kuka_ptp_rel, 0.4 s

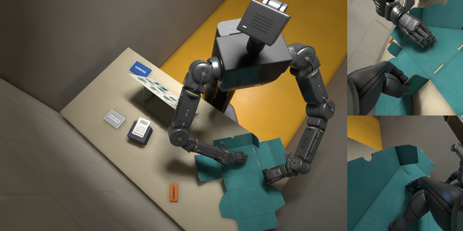R joints 48 32 -96 88 78 -29 -40, 386 -24 13, 1 3 -100, 4 100 3, 81, tips 13 -10 102, 18 89 104, 4 90 105, -10 90 102, -23 88 86. L joints 41 32 -62 75 79 -51 -67, 523 111 63, 17 4 -98, -5 100 3, 0, tips 13 -33 104, 18 -44 105, 3 -45 105, -11 -44 103, -23 -41 91. Torso joints 838. Base. Camera 524 -354 1264, -35 0 -94, 15 99 -6

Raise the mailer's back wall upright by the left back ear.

R: PTP_REL {A1 -0.01, A2 0.06, A3 -0.01, A4 0.10, A5 -0.11, A6 0.02, A7 0.10}
L: PTP_REL {A1 -5.99, A2 7.18, A3 -0.97, A4 16.01, A5 -11.38, A6 5.63, A7 10.62}
L: SET_thumb({thumb_x 1.2, thumb_y 0.5, thumb_z 0.6})
L: SET_index({index_x -0.4, index_y 0.9, index_z -0.7})
